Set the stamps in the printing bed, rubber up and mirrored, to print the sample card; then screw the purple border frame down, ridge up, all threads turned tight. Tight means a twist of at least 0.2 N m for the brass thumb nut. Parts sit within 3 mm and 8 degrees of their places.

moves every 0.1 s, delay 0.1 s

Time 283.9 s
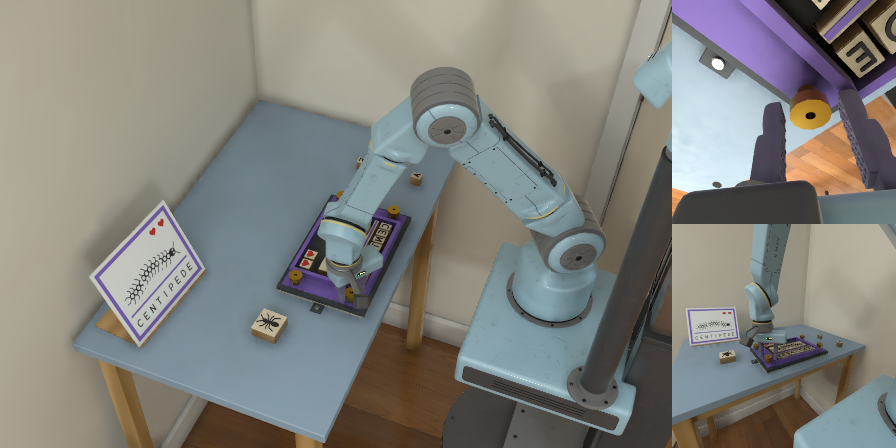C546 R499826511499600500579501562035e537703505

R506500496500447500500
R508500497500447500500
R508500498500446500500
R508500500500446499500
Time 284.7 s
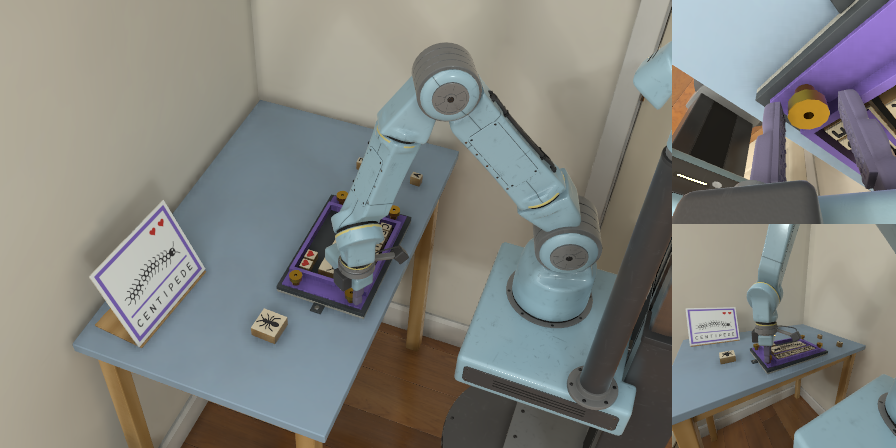C546 R505826510499600500434499575035e539702519

R504500507500447500500
R503500507500447499500
R501500508500446499500
R499500508499445500500
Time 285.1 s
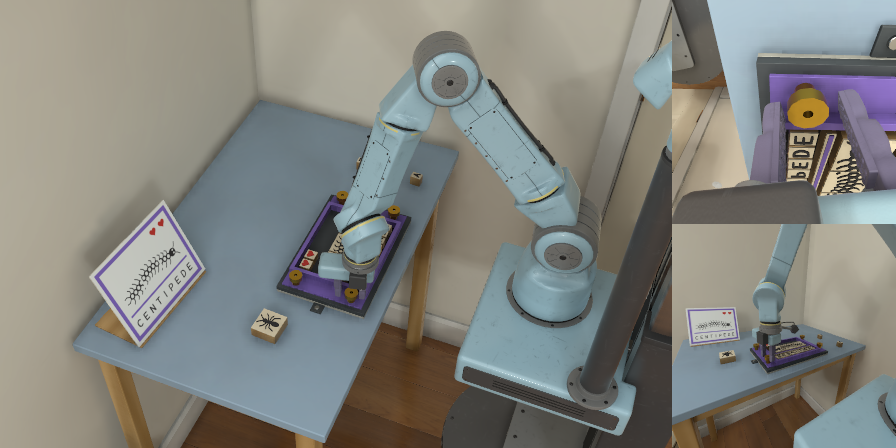C546 R506826513499600501400499504035e539702528

R498500507499447500500
R497500506500452500500
R496500504500462500500
R496501501500479500500
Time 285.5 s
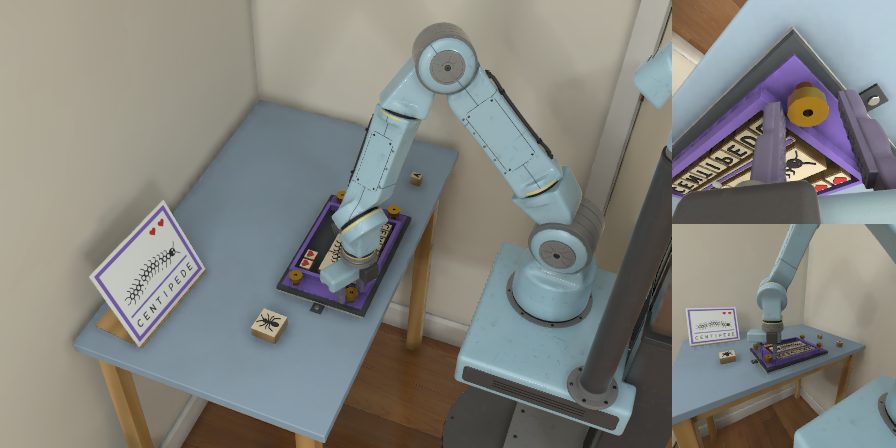C546 R505826516499600500424499435035e540704539

R497500499500493500464
R499500498
hold
hold
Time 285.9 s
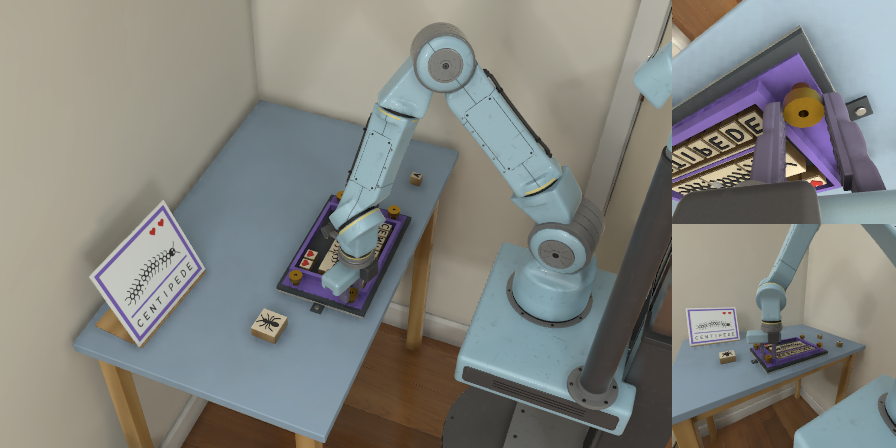C546 R504826516499600500433499426026e539706541

hold
hold
R500500499500506500500
R502500497500526500500
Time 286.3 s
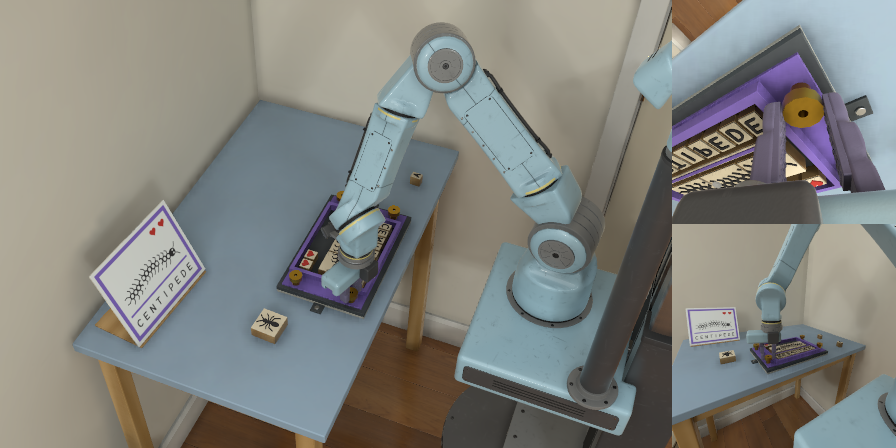C546 R504826516499600500432499427025e539706541

R503501495500545500500
R502501494500555500500
R501501493500558500500
R499501493500558500500
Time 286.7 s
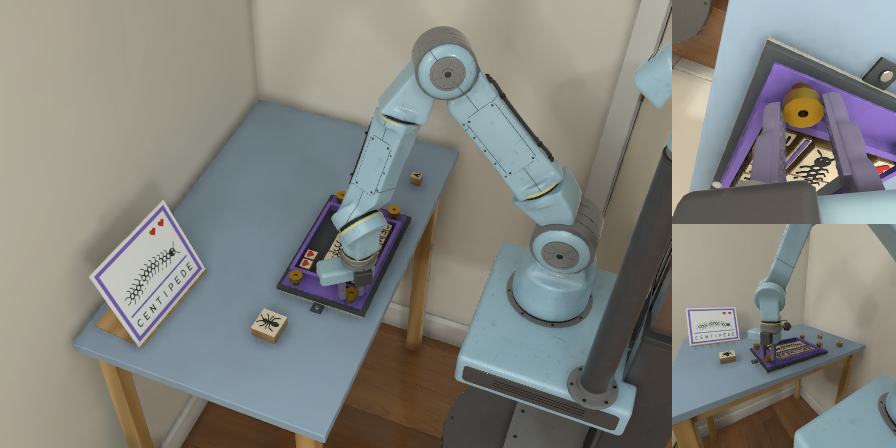C546 R505826514499600500401499485025e539704534

R498501493500558500500
R496501494500558500500
R495501495500559501500
R493501496500559501500
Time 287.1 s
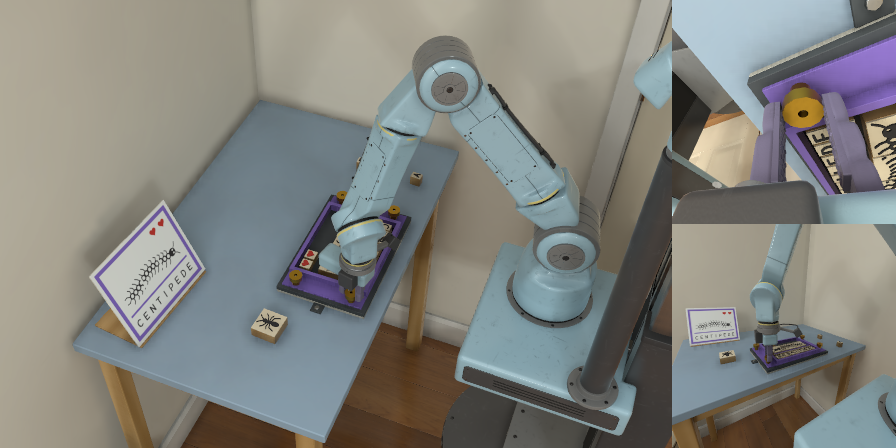C546 R505826512499600500425500566025e539702525

R492501497500559500500
R492501499500558500500
R492501500500559501500
R492501502501559501500
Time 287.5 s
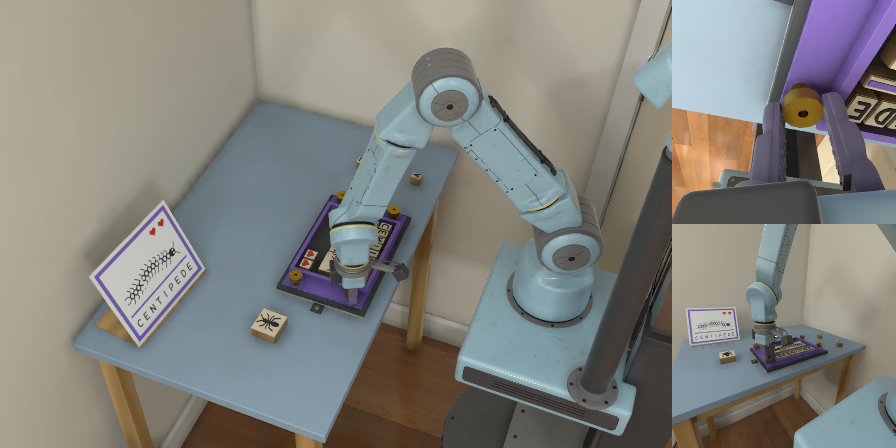C546 R502826510500600500502500600025e538702516

R492501503501559500500
R494501505500559500500
R495501506500560501500
R497500507501559501500
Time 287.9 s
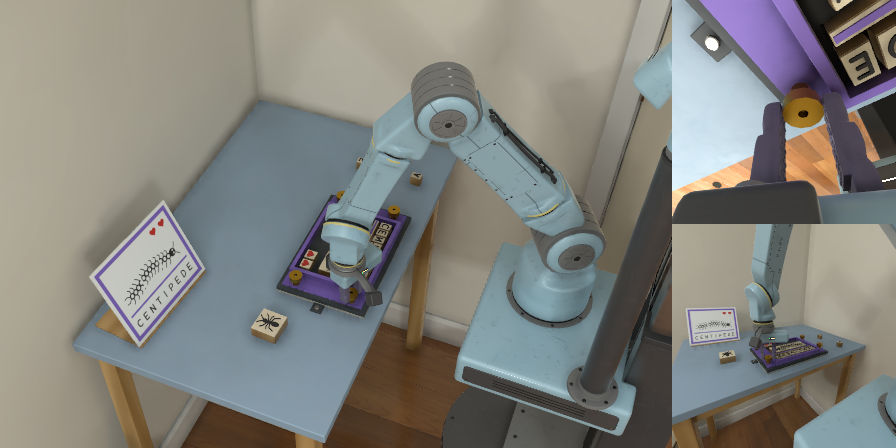C546 R500826511500600500578500562025e537703508

R499500507500558501500
R501500507500558501500
R503500506500559500500
R504500506500559500500
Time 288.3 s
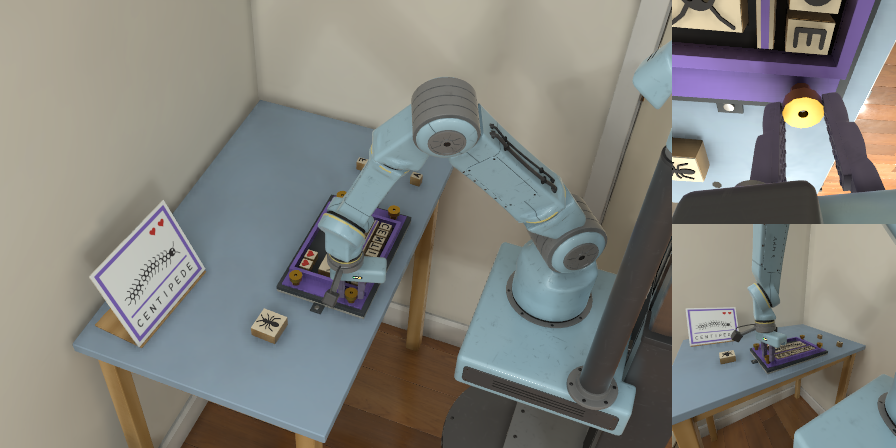C546 R499826514499600500598501480025e537704500

R505500504500555500500
R504500502500535500500
R503500500500514500500
hold
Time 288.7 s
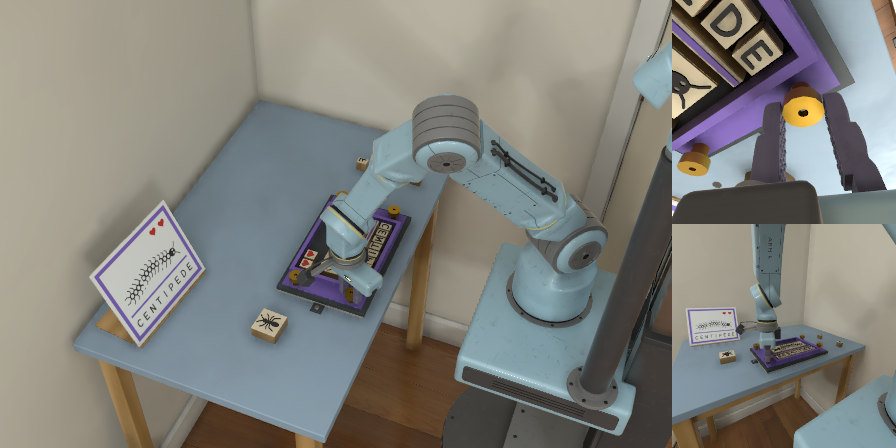C546 R500826516499600500568501427026e537706492

hold
R502500499500501499510
R502500499500501499508
hold
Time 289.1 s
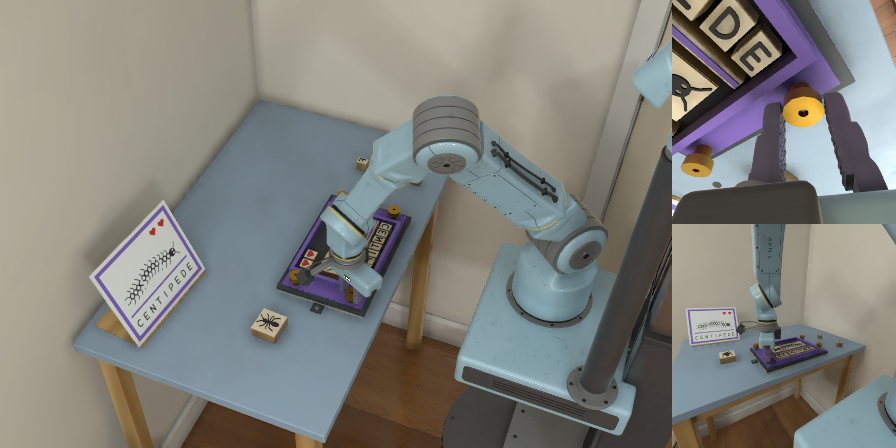C546 R500826516499600501567501426030e537706492

hold
R502499499
R501491500
R502480501499497500526
